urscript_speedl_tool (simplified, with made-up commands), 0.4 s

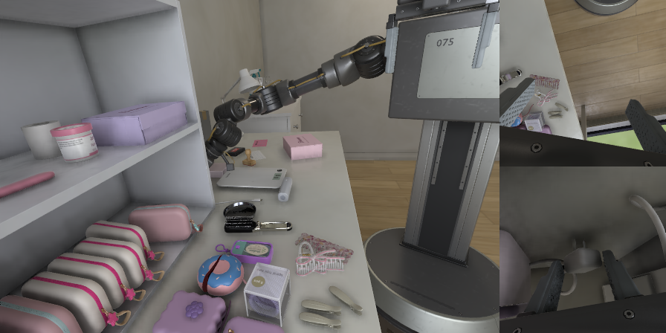R -248 330 766, -74 67 -3, 6 3 -100, 48. L 305 25 451, 0 100 0, 76 0 -66, 110. Camera 368, -4 38 93, 100 10 0

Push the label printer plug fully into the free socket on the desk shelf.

right: speedl(in_tool([-0.050, 0.000, -0.042, -0.10, 0.07, 0.35]), a=5)
right: rq_move(166)
left: speedl(in_tool([0.000, 0.000, 0.000, 0.00, 0.00, 0.00]), a=5)
left: rq_move(0)
